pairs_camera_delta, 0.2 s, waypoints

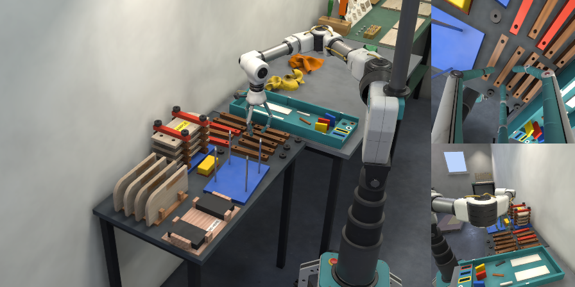R 167 -55 2412, 0 82 57, 50 -49 71, 49, tips 0 -30 200, 28 16 200, -27 16 200. Base. Camera 1437, 0 -82 -57

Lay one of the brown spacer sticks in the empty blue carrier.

position x=-5 y=+17 z=+2 rotation rx=+0.0 ry=-0.6 rz=+0.1 grip=-7 thumb thumb_x=+0 thumb_y=+4 thumb_z=+0 index index_x=-4 index_y=-3 index_z=-1 middle middle_x=+5 middle_y=-3 middle_z=-1 | base forward=+0 left=+0 turn_left=+0.0
